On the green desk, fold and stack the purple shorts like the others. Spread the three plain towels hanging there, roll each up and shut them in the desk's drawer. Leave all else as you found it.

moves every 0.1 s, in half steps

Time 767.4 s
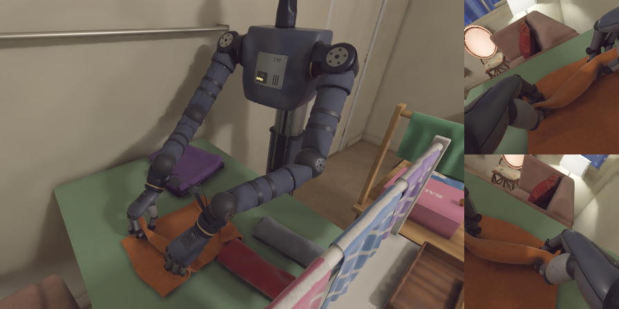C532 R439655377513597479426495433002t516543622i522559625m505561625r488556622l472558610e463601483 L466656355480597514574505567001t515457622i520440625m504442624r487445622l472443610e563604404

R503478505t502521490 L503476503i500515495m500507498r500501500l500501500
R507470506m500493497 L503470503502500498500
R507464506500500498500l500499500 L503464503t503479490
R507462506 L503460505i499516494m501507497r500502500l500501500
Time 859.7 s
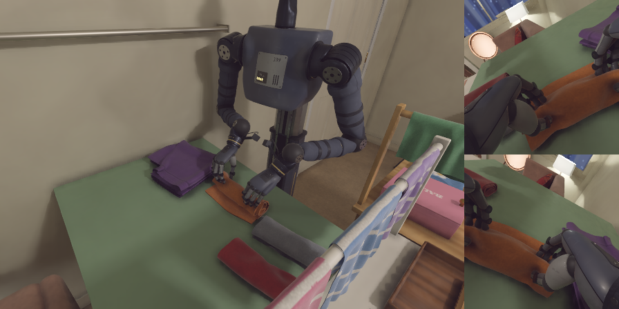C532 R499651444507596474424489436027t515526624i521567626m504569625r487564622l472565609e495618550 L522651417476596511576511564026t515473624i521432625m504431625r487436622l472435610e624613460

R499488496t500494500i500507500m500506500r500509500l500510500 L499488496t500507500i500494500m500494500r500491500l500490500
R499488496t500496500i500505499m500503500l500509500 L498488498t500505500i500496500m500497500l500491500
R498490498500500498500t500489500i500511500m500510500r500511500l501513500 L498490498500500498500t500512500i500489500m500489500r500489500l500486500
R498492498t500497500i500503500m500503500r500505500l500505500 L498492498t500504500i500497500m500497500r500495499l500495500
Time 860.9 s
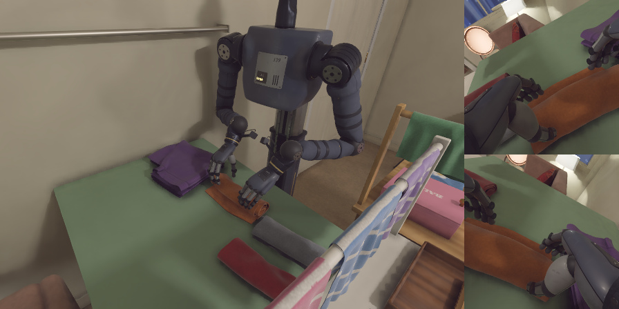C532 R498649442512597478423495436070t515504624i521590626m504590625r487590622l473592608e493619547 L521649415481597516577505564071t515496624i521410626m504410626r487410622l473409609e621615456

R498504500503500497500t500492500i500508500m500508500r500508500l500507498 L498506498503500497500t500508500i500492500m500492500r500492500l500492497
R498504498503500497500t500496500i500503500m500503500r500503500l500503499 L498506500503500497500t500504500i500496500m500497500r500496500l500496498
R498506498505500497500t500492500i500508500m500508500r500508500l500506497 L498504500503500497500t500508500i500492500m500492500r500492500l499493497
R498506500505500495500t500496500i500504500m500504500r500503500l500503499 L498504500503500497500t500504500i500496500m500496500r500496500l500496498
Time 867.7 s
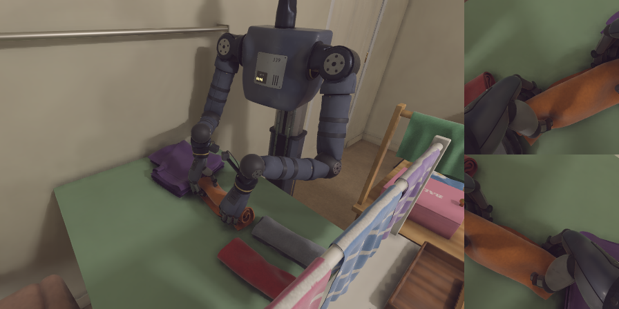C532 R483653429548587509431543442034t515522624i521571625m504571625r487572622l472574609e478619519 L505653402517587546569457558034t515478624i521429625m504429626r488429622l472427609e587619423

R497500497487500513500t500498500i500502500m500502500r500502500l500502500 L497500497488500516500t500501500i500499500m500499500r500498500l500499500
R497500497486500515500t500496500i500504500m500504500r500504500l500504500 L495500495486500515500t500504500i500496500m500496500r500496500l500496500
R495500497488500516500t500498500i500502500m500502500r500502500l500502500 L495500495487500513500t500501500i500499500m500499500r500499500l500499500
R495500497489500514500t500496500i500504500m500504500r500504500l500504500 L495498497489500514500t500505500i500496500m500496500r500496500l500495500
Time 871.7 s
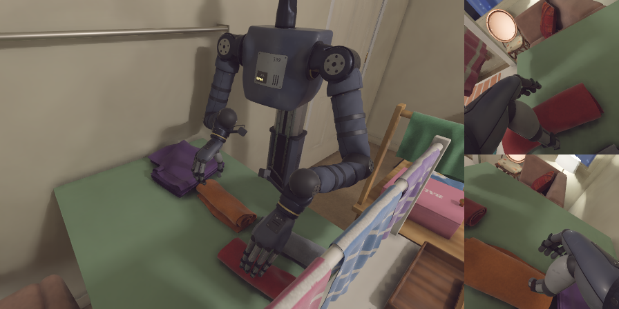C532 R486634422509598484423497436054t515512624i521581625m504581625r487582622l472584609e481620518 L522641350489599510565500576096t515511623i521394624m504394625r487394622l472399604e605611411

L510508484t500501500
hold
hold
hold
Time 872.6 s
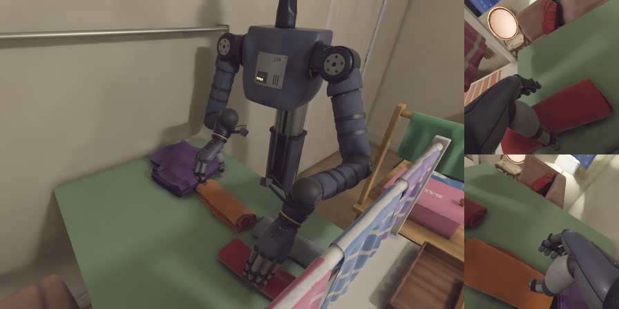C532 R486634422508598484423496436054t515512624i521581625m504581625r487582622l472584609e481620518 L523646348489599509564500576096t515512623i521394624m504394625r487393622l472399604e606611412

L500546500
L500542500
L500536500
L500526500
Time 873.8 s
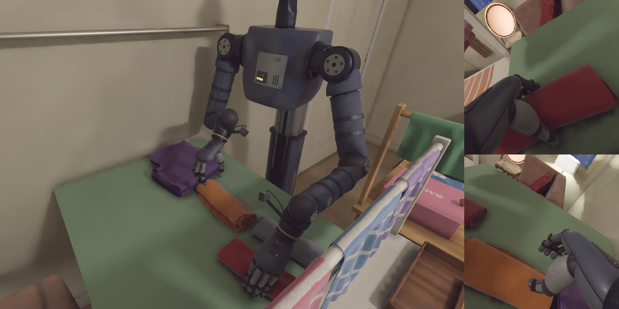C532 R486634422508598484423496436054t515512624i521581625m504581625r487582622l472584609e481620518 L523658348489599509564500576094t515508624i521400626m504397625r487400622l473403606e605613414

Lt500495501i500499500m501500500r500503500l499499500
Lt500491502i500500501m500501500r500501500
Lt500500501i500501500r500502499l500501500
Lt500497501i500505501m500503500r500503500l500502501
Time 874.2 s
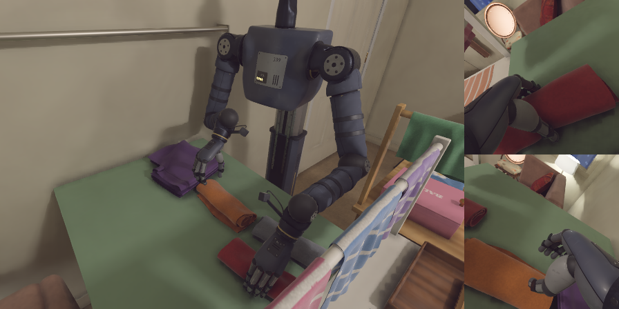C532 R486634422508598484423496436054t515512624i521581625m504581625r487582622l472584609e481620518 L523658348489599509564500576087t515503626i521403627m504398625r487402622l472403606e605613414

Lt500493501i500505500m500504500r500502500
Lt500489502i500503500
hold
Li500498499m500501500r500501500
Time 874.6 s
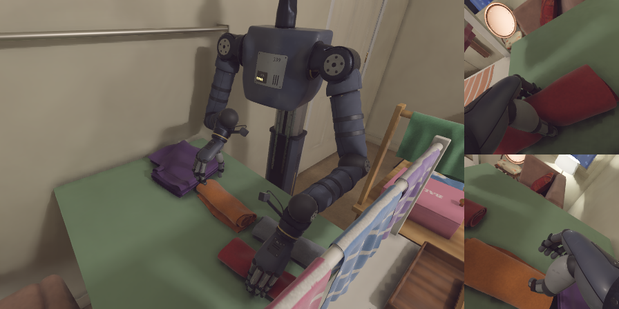C532 R486634422508598484423496436054t515512624i521581625m504581625r487582622l472584609e481620518 L523658348489599509564500576071t515493627i520411628m504402625r487404622l472403606e605613414

Li500497499
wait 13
L500498500
L500496500
L500496500
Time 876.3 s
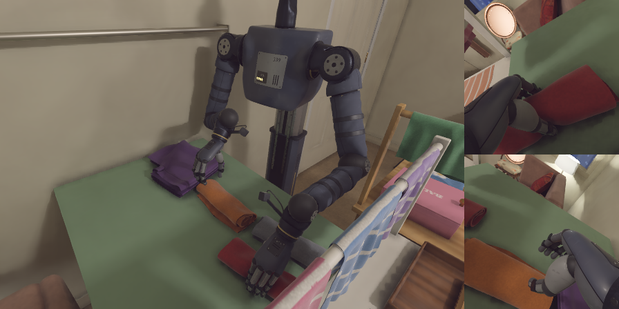C532 R486634422508598484423496436054t515512624i521581625m504581625r487582622l472584609e481620518 L523657348489599509564500576070t515492628i520412629m504402625r487404622l472403606e605613414

hold
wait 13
Lt500501499i500495498r500499500
Lt500509499i501490498m500497500r500495500l500497498
Lt500517497i501485497m500494500r500492500l500494497
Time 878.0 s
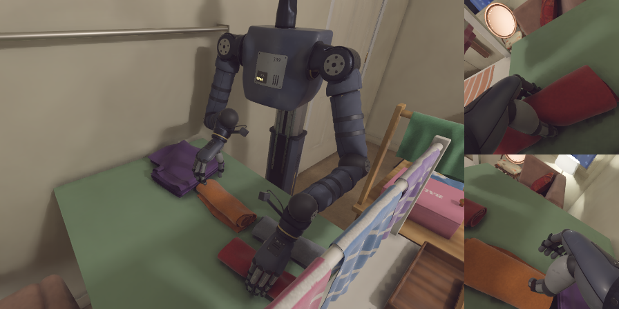C532 R486634422508598484423496436054t515512624i521581625m504581625r487582622l472584609e481620518 L523657348489599509564500576078t515497627i521408628m504401625r487401622l472403606e605613414

Lt500517496i501485496m500493500r500492500l500493496
Lr500495500
hold
hold
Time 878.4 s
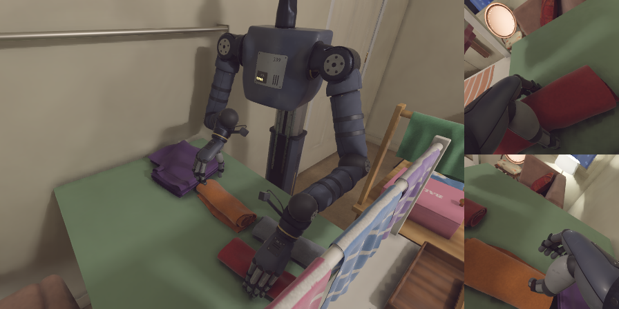C532 R486634422508598484423496436054t515512624i521581625m504581625r487582622l472584609e481620518 L523657348489599509564500576096t515511623i521399626m504395625r487394622l473399604e605613414

Lt500501500
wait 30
Lt500498501i500499500m500502500r500502500l499500500
hold
Lt500495501i500502500m500505500r500504500l500501501
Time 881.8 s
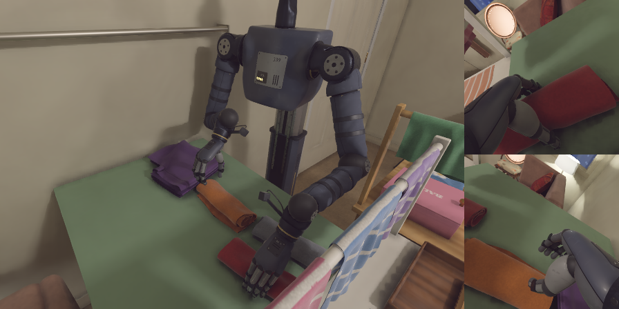C532 R486634422508598484423496436054t515512624i521581625m504581625r487582622l472584609e481620518 L523657348489599509564500576096t515510624i521397625m504397625r487396622l472400605e605613414

Lt500493502i500501500m500499500r500503500
Lt500497501i500502500m500502500
Lt500496501i500502501m500501500
Lt500501499i500503500m500503500r500502500l500501500
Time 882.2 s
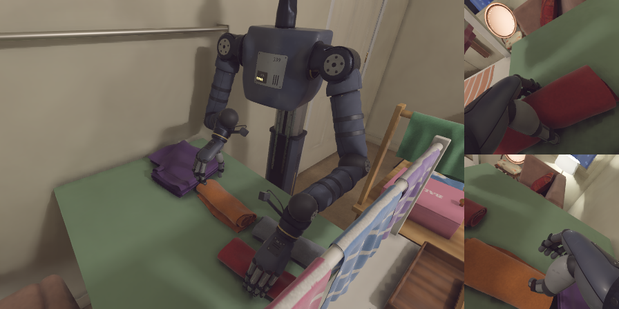C532 R486634422508598484423496436054t515512624i521581625m504581625r487582622l472584609e481620518 L523657348489599509564500576089t515504625i521400626m504399625r487399622l472400605e605613414

Lt500502500i500501500m500499500r500503500l500502501
Lt500496501i500503500m500501500
Lt500499500i500498500
Lt500494501i500502500m500502500
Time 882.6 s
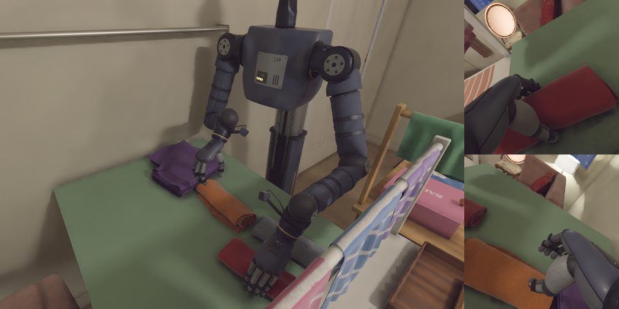C532 R486634422508598484423496436054t515512624i521581625m504581625r487582622l472584609e481620518 L523657348489599509564500576087t515502625i521401626m504400625r487402622l472402606e605613414

Lt500490501i500504501m500503500
Lt500488501i500506501m500504500
Lt500505499i500498499m500500499r500504500l500503501
Lt500503499i500500499m500501500r500505500l500504502
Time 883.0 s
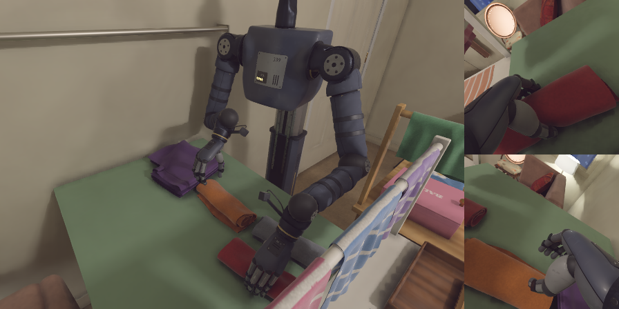C532 R486634422508598484423496436054t515512624i521581625m504581625r487582622l472584609e481620518 L523657348489599509564500576079t515497626i521405626m504402625r488404622l472404606e605613414

Lt500496500i500503500m500503500
Lt500489501i500506501r500502500
Lt500490500i500506500m500504500r500502500l500502501
Li500504500m500503500r500503500l500502501
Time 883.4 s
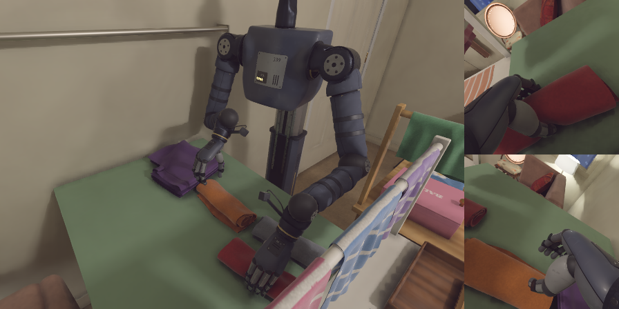C532 R486634422508598484423496436054t515512624i521581625m504581625r487582622l472584609e481620518 L523657348489599509564500576063t515488626i521412626m504407625r488408622l472407608e605613414

Lt500496499i500503500m500503500r500503500l500502501
Lt500495499i500504500m500504500r500505500l500504501
Lt500494499i500505500m500505500r500505500l500505501
Lt500493499i500507499m500507500r500507500l500506501
Lt500495499i500507499m500507500r500508500l500507500
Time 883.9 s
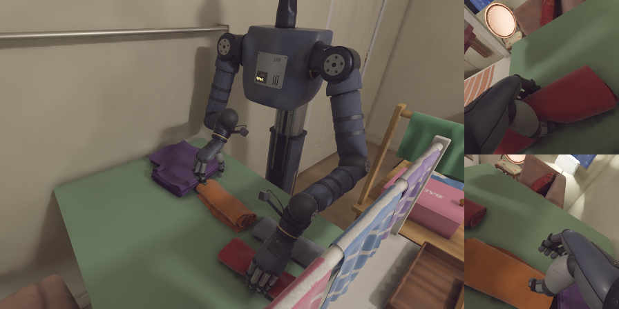C532 R486634422508598484423496436054t515512624i521581625m504581625r487582622l472584609e481620518 L523657348489599509564500576052t515482625i521417626m504413625r488414622l472413609e605613414

Li500506499m500507500r500509500l500508500
Lt500498499i500505499m500507499r500509500l500508500
Lt500500499i500503500m500505500r500505500
Lt500503500i500499500m500501500r500499500l500499500
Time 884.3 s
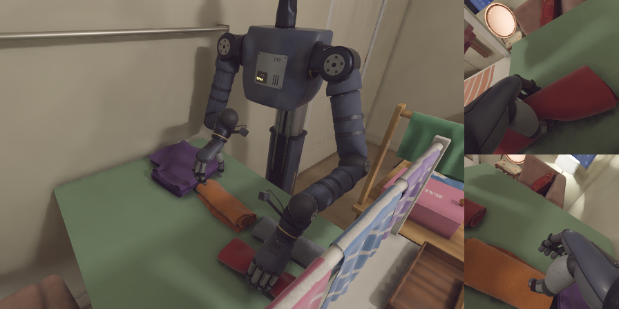C532 R486634422508598484423496436054t515512624i521581625m504581625r487582622l472584609e481620518 L523657348489599509564500576041t516479624i521424625m504422625r488424622l472423609e605613414

Lt499507500i500496500m500498500r500495500l500495500
Lt499507501i500496500m500497500r500494500l500494500
hold
hold
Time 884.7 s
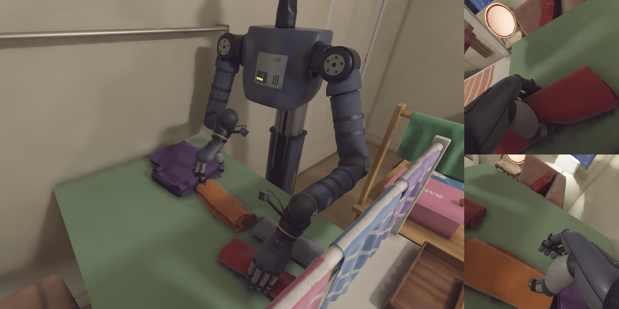C532 R486634422508598484423496436054t515512624i521581625m504581625r487582622l472584609e481620518 L523657348489599509564500576053t515487625i521419625m504419625r488418622l472417609e605613414

Lt500495500i500502500m500501500r500506500l500506500
Lt501489499i500505500m500502500
Lt501485498i500507500m500504500
Lt501487498i500507500m500504500r500503500l500503500
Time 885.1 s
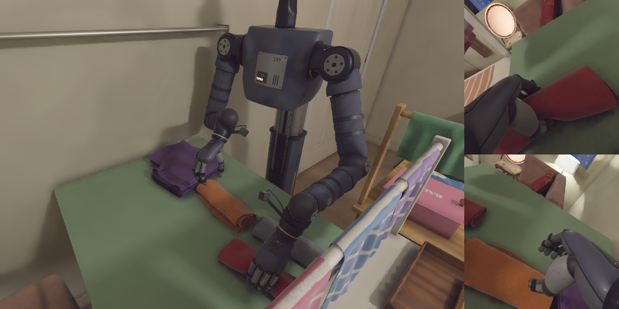C532 R486634422508598484423496436054t515512624i521581625m504581625r487582622l472584609e481620518 L523657348489599509564500576037t516475623i521425625m504422625r488424622l472422609e605613414

Lt500489498i500507499m500505499r500504500l500504500
Lt500495499r500505500l500505500
Lt500499500i500503500m500503500r500505500l500504500
Lt500501501l500503500
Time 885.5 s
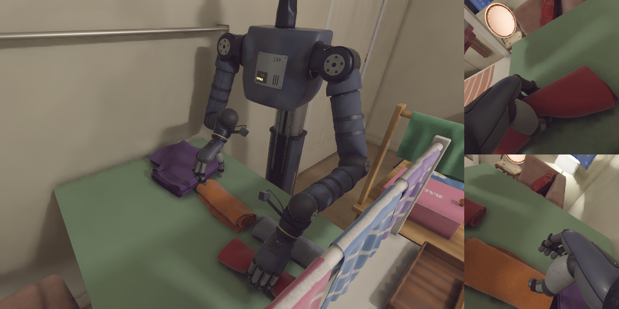C532 R486634422508598484423496436054t515512624i521581625m504581625r487582622l472584609e481620518 L523657348489599509564500576030t516472623i521428625m504426625r488429622l472428609e605613414

Lt500502501i500501500l500502500
Lr500503500l500502500
Lm500501500l500502500
Lt499500500r500501500l500501500
Lt499502500r500498500l500498500
Li500501500m500501500r500497500l500497500
Lt500502500l500497500
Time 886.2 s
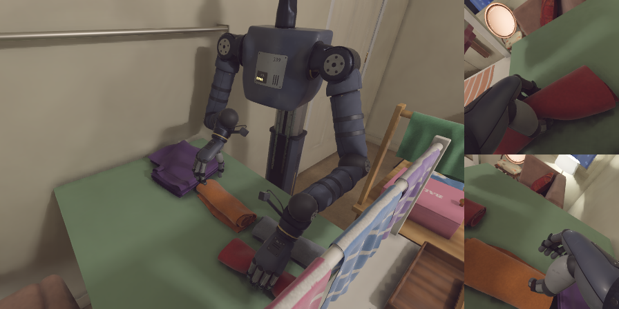C532 R486634422508598484423496436054t515512624i521581625m504581625r487582622l472584609e481620518 L523657348489599509564500576034t515477624i521428625m504428625r488429622l472427609e605613414

Lt500499500i500499500m500499500r500502499l500502500
Lt500493499i500502500m500501500
Lt501487498i500505499m500502500
Lt501486497i500507499m500503500
Lt501488497i500507499m500504499r500502500l500502500
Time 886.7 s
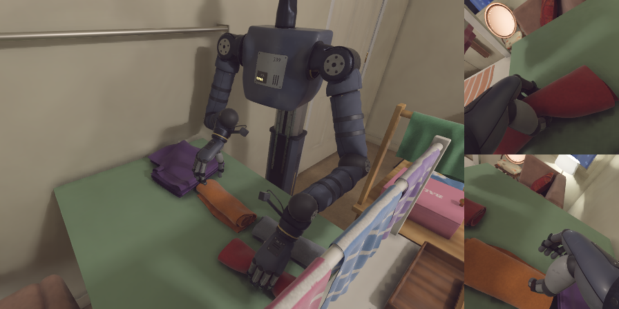C532 R486634422508598484423496436054t515512624i521581625m504581625r487582622l472584609e481620518 L523657348489599509564500576026t516470623i521429625m504429625r488431621l472430609e605613414

Lt500490497i500507499r500503500
L498496500m500503499l500502500
L498494502t500491498i500506499m500503500r500503500l500502500
L500490502
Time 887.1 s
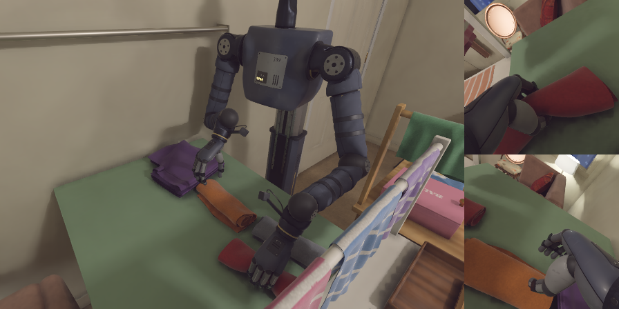C532 R486634422508598484423496436054t515512624i521581625m504581625r487582622l472584609e481620518 L523657348489599509564500576022t516469623i521432625m504431624r487433622l472432610e605613414

L500484502500502500500t500490498i500506499
L500478502i500506499m500503499r500502500l500502500
L500474502t499490497i500506499r500503500
L498470502t499492498l500502500
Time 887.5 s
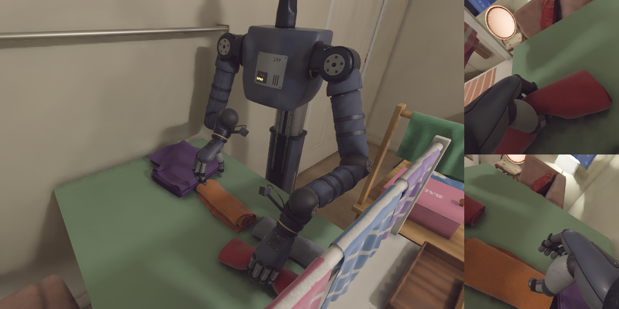C532 R486634422508598484423496436054t515512624i521581625m504581625r487582622l472584609e481620518 L523652348489599509565500576019t517467623i521433625m504433624r487435622l472434610e605612413

L498466502t499494498i500504499m500502500
L498464502500502500500t499496499i500503500m500501500l500501500
L500462502t498497499i500502500r500502500
L500470502t498498500i500502500l500501500
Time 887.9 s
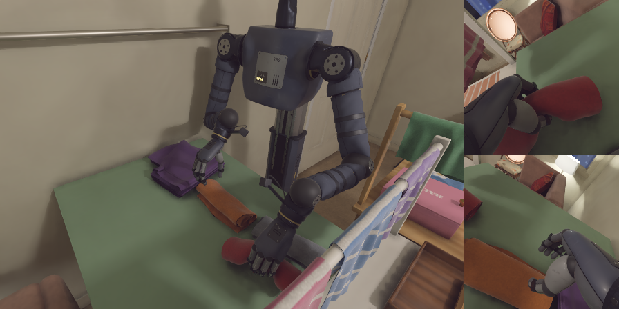C532 R486634422508598484423496436054t515512624i521581625m504581625r487582622l472584609e481620518 L522645349489599509566500575021t517469624i521433625m504433625r487436622l472435610e606611411

Lt498499500i500502500
Li500501500
Lm500500501r500502499l500501500
Lt499498499
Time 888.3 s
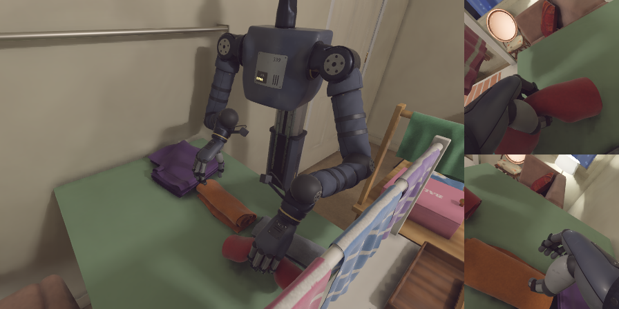C532 R486634422508598484423496436054t515512624i521581625m504581625r487582622l472584609e481620518 L522643349489599509566500575023t517471625i521432626m504433625r487437622l472436610e606611411

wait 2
Lt499498500
L500496502
L497480503
L495464505
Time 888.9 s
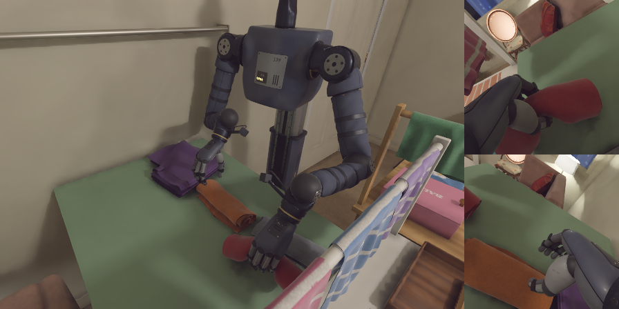C532 R486634422508598484423496436054t515512624i521581625m504581625r487582622l472584609e481620518 L522641349489599509566500575025t516473625i521432626m504432626r487437622l472436610e606611410

L492458506
L490460510
L487466511
L484470515
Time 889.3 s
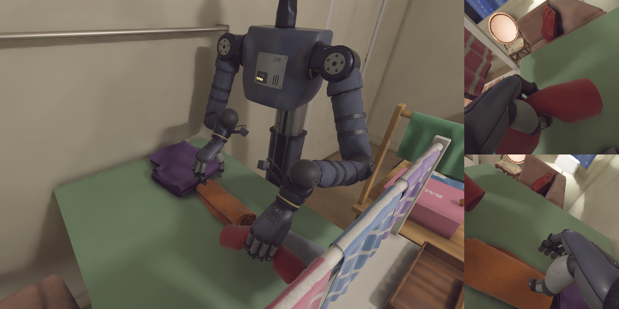C532 R486634422508598484423496436054t515512624i521581625m504581625r487582622l472584609e481620518 L519632352489599509566500575025t516472625i521432626m504432626r487437622l472436610e603610408

L481474518
L479478520497500503500
L474480523495500505500
L469482526495500503500
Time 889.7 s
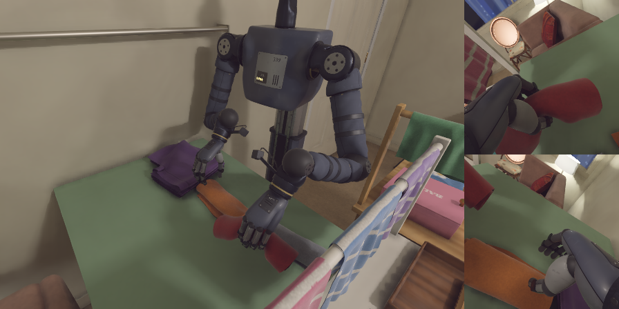C532 R486634422508598484423496436054t515512624i521581625m504581625r487582622l472584609e481620518 L515628356487599507565503576025t516472625i521432626m504432626r487437622l472436610e601610409

L464486531495500503500
L462490530495500503500
L475494521
L492498506500500502500
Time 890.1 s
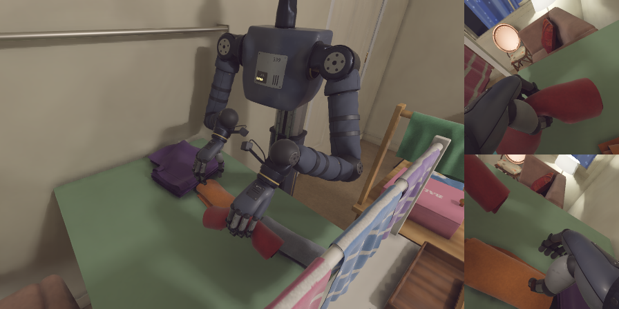C532 R486634422508598484423496436054t515512624i521581625m504581625r487582622l472584609e481620518 L508625361485599504565507575025t516472625i521432626m504432626r487437622l472436610e596612410

hold
L502500500
hold
Le491508510
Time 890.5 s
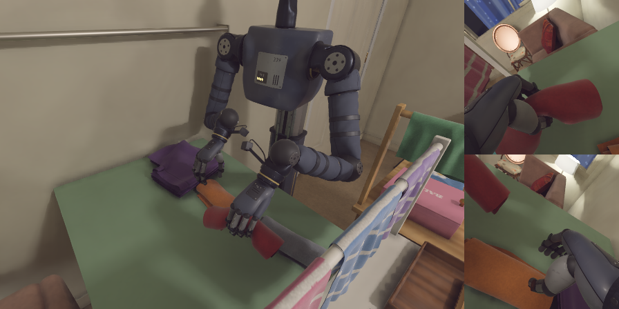C532 R486634422508598484423496436054t515512624i521581625m504581625r487582622l472584609e481620518 L508625361485599504565507575025t516472625i521432626m504432626r487437622l472436610e597612410

Le471518530
Le455524545
Le450524550
Le446520549
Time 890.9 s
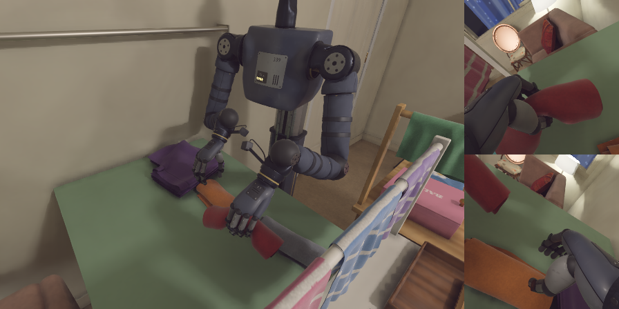C532 R486634422508598484423496436054t515512624i521581625m504581625r487582622l472584609e481620518 L508625361484599504565507575025t516472625i521432626m504432626r487437621l472436610e588617419

Le444516549
Le442510546
L500500500e455506537
Le478502517
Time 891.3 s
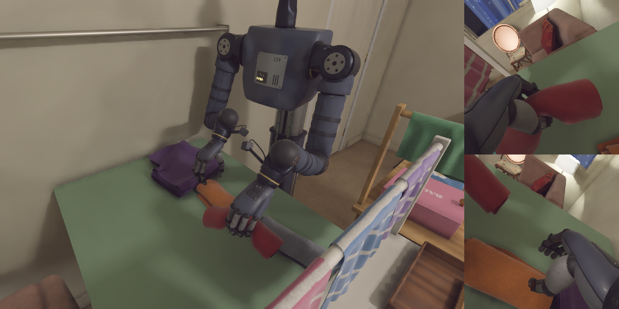C532 R486634422508598484423496436054t515512624i521581625m504581625r487582622l472584609e481620518 L508625361484599504565507575025t516472625i521432626m504432626r487438621l472436610e576619429

hold
hold
hold
hold
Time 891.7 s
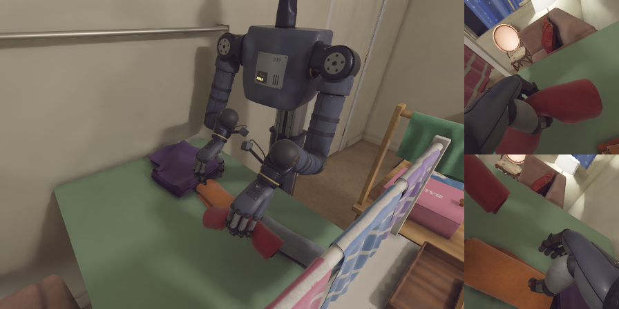C532 R486634422508598484423496436054t515512624i521581625m504581625r487582622l472584609e481620518 L508625361485599504565507575025t516472625i521432626m504432626r487437621l472436610e576619429

B494500498
B484500495
B472500490
B460500486
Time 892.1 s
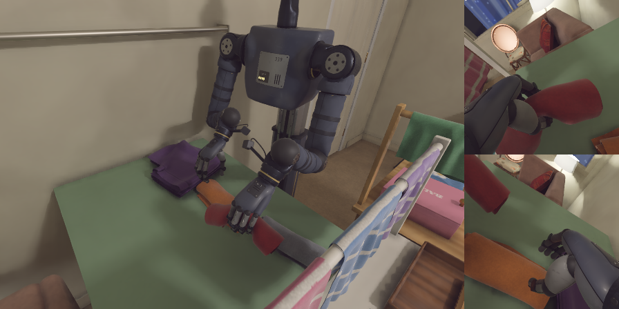C532 R489635428508598484422497437054t515512624i521581625m504581625r487582622l472584609e486620524 L509626366485599505567507574025t516472625i521432626m504432626r487438621l472436610e579619434

B450501483
B444501481
B440501480
L500500500 B438501480
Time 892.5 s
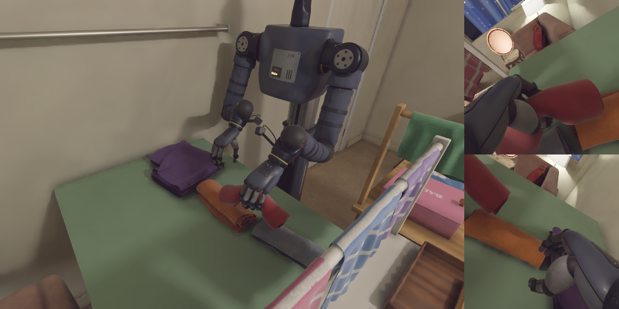C532 R501634450507598484419496442054t515512624i521581625m504581625r487582622l472584609e503620546 L519625388485599505571507570025t516472625i521432626m504432626r487438621l472436610e592619451

B438501479
B441501480
B447501482
B455501485
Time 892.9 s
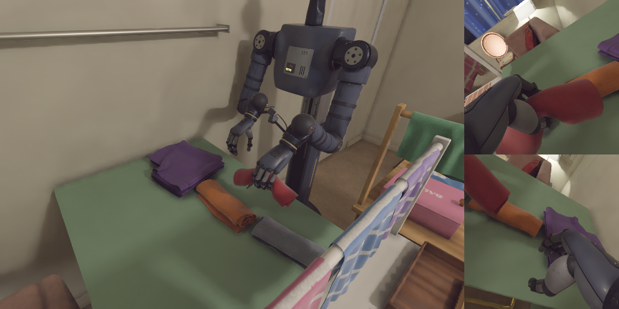C532 R517634473506598483415496447054t515512624i521581625m504581625r487582622l472584609e524620568 L530625410485599506575507566025t516472625i521432626m504432626r487438621l472436610e606619468

B465501488
B476500493
B488500498
hold
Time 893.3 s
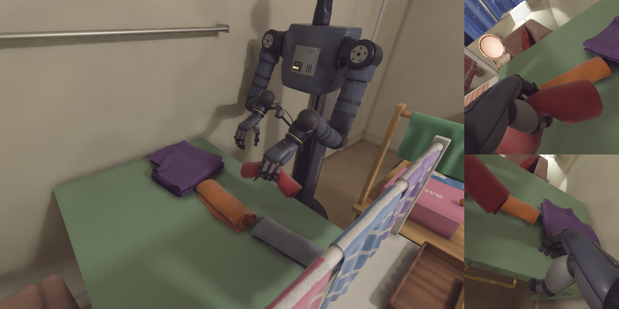C532 R524634483505598483414496449054t515512624i521581625m504581625r487582622l472584609e533620578 L535625419485599506576507564025t516472625i521432626m504433626r487438621l472436610e613619475

R497502495
L498502498
hold
hold
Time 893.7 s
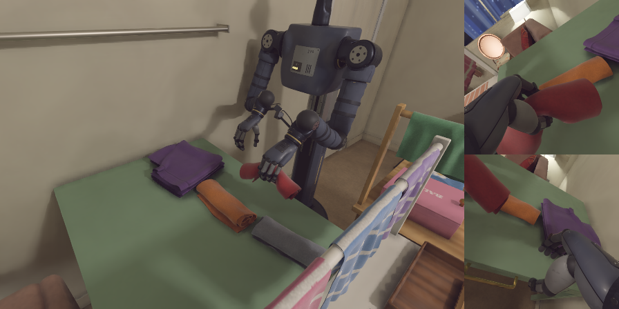C532 R523634482506598483414496449054t515512624i521581625m504581625r487582622l472584609e533620577 L534626419486599507577507564025t516472625i521432626m504433626r487438621l472436610e613619475

hold
hold
hold
hold
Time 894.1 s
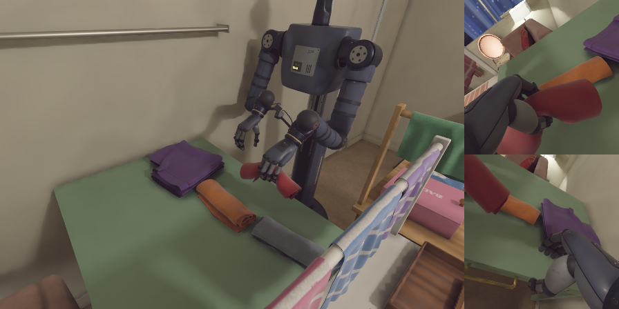C532 R523634482506598483414496449054t515512624i521581625m504581625r487582622l472584609e533620577 L534626419486599507577507564025t516472625i521432626m504433626r487438621l472436610e613619475

hold
R522514495499496506500t500501500i500499500m500499500r500499500l501499500
R540528487497492512500i500499500r500498500l501498500
R547532484495490513500t501506500i500497500m500498500
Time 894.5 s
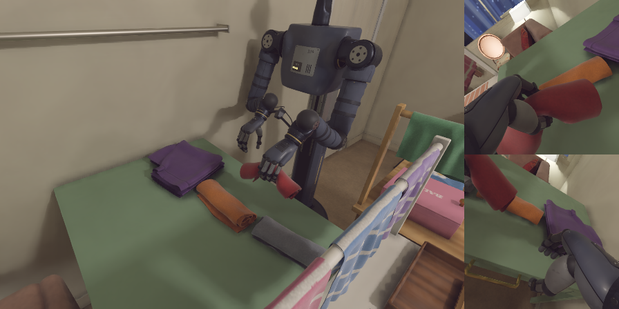C532 R527637481502598482416492447053t515513624i521581625m504581625r487581622l473583609e535620578 L535625419486599507577507564025t516472625i521432626m504433626r487438621l472436610e613619475

R544532486495490513500t500503500m500497500r500498500l500498500
R542534489495490513500t500505500m500498500
R537536490495490513500t500501500i500498500m500497500r500498500l500498500
R535536492497490514500t500504500i500497500m500499500l500498500
